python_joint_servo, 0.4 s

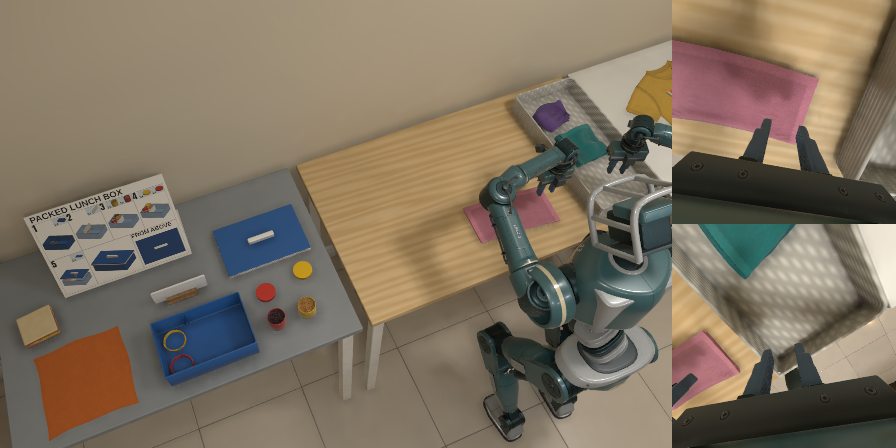R joints 131 68 -120 116 -73 91 -112, 385 -314 959, 0 0 -100, -40 -92 0, 30. L joints 102 -2 -98 78 -76 85 -105, 429 -89 905, 0 2 -100, -7 -100 -2, 35. Torso joints 300. Base. Camera -409 993 2601, 49 -19 -85, -38 -93 -1
right.servo_j([2.285, 1.184, -2.095, 2.023, -1.280, 1.596, -1.954])
right.gripper.move(0.030)
left.servo_j([1.787, -0.042, -1.713, 1.361, -1.331, 1.490, -1.835])
left.gripper.move(0.035)
torso.move(0.300)
base.move(0.000, 0.000, 0.000)

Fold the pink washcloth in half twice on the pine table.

left.servo_j([1.665, -0.226, -1.803, 1.097, -1.398, 1.460, -1.919])
